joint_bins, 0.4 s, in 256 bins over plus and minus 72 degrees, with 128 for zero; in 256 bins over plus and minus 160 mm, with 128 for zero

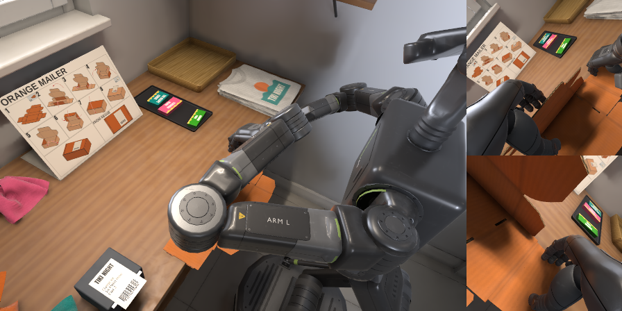R joints 38 53 -64 122 25 -67 57, 404 -179 17, 1 1 -100, 98 20 1, 60, tips 14 10 124, 20 84 125, 4 86 125, -12 89 122, -28 90 108. L joints 93 29 -82 133 61 -92 83, 344 24 234, 0 1 -100, -95 33 0, 63, tips 15 -8 124, 21 -87 125, 4 -85 126, -12 -86 122, -27 -86 110. Torso joints 345. Base. Camera 163 600 856, 26 -64 -73, -88 -47 10

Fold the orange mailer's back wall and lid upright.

128 128 128 128 128 128 128 168 128 122 128 129 131 127 128 128 128 128 128 128 128 128 128 127 129 132 112 159 134 84 164 128 128 128 128 129 128 128 128 128 128 128 128 128 128 128 128 128 128 128
